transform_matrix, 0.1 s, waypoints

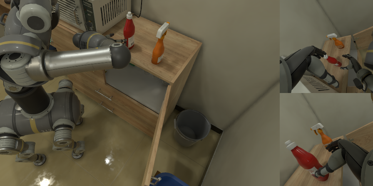R 572 91 974, 69 66 -29, 69 -72 0, 73, tips 13 -4 105, 18 82 105, 3 82 105, -11 82 102, -23 81 89. L 494 108 1180, 0 0 -100, -100 0 0, 81, tips 13 10 103, 18 -89 104, 3 -90 105, -11 -90 102, -24 -88 86. Camera 489 -702 1581, 16 56 -81, 98 -20 6
right matrix: 0.213 0.693 0.688 0.572 0.200 -0.721 0.664 0.091 0.956 -0.004 -0.292 0.974; gripper: 0.073; thumb: 0.013 -0.004 0.105; index: 0.018 0.082 0.105; middle: 0.003 0.082 0.105; ring: -0.011 0.082 0.102; little: -0.023 0.081 0.089
left matrix: 0.001 -1.000 -0.001 0.494 -1.000 -0.001 0.000 0.108 0.000 0.001 -1.000 1.180; gripper: 0.081; thumb: 0.013 0.010 0.103; index: 0.018 -0.089 0.104; middle: 0.003 -0.090 0.105; ring: -0.011 -0.090 0.102; little: -0.024 -0.088 0.086

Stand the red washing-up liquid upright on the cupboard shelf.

right matrix: 0.217 0.687 0.694 0.610 0.186 -0.727 0.661 0.124 0.958 -0.014 -0.285 0.964; ring: -0.010 0.083 0.102; little: -0.024 0.083 0.088
